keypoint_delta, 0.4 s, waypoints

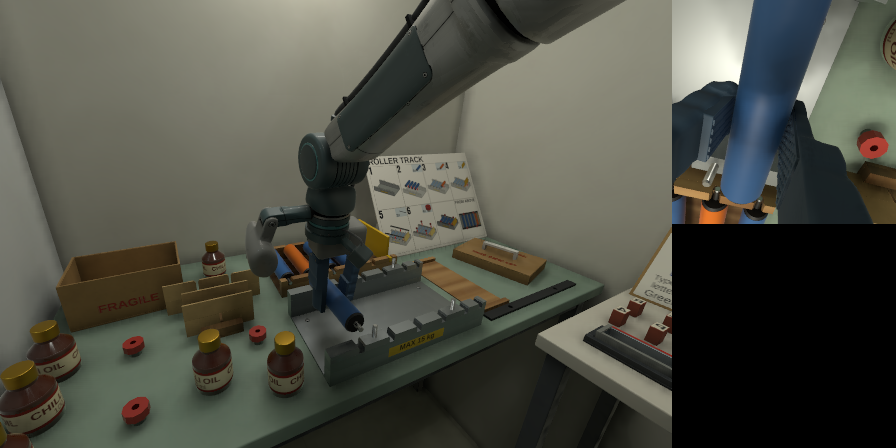R -15 305 442, -5 99 11, -89 0 -45, 32. Base. Camera 377, 1 34 94, 100 -3 0

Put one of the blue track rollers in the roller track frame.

R501503500492501496506501503
